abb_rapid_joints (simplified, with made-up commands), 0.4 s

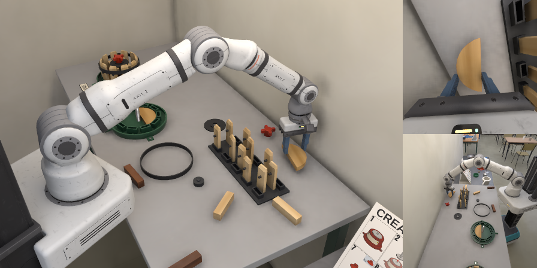R joints 28 64 64 0 52 -80, 671 -326 43, 1 0 -100, -78 62 0, 54. Torso joints 548. Base. Camera -333 -760 896, 62 51 -60, 63 -78 -2
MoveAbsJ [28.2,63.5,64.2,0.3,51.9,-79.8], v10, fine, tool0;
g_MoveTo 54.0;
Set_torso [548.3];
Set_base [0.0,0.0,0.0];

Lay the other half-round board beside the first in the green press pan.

MoveAbsJ [26.6,54.3,71.3,0.2,53.9,-61.4], v200, fine, tool0;
g_MoveTo 45.8;
Set_base [-0.2,0.0,0.0];
